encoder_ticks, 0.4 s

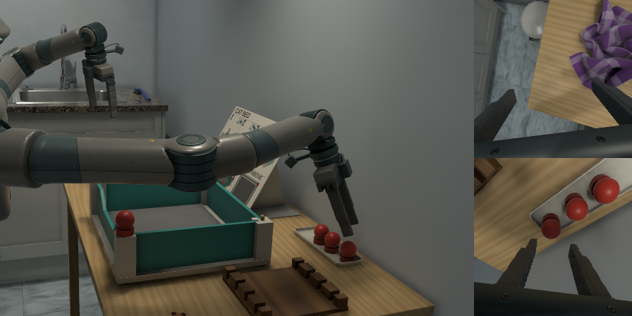R joints 92 37 -81 52 67 -84 -116, 852 -472 96, 33 -23 -92, 75 66 10, 54. L joints 125 68 -94 119 -79 111 -114, 478 434 238, 16 18 -97, 29 -95 -13, 128. Torso joints 530. Base. Camera 28 -1439 565, 45 86 -25, 89 -45 5
3095,2464,1130,2639,2806,1097,733,54,3474,2827,977,3405,1151,3308,746,128,530,0,0,2048

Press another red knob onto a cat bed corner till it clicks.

3064,2468,1127,2646,2793,1127,745,54,3473,2826,977,3404,1151,3308,746,128,530,0,0,2048
